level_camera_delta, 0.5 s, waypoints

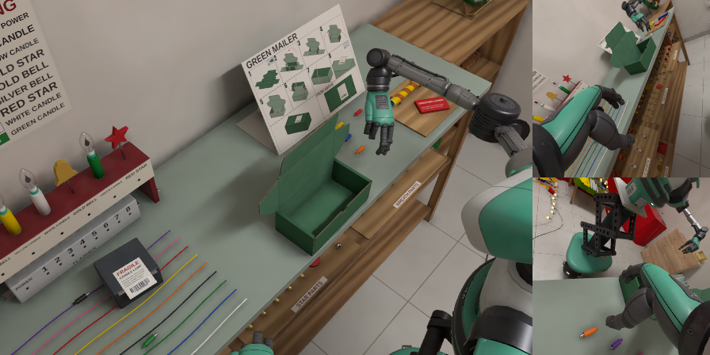R 307 1029 1007, -9 99 -6, 13 -5 -99, 78, tips 15 0 124, 23 94 126, 6 93 125, -10 40 66, -21 39 59. L -11 975 349, 0 96 27, -1 27 -96, 62, tips 15 -8 124, 24 -85 126, 6 -85 125, -10 -40 66, -21 -39 60. Base. Camera 1142, 0 76 64, 100 0 0

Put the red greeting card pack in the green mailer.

R501513537503465507500t500500500i500501500m500501500r500500500l500500500 L500500500t500500500i500500500m500499500r500500499l500500500 B500500500
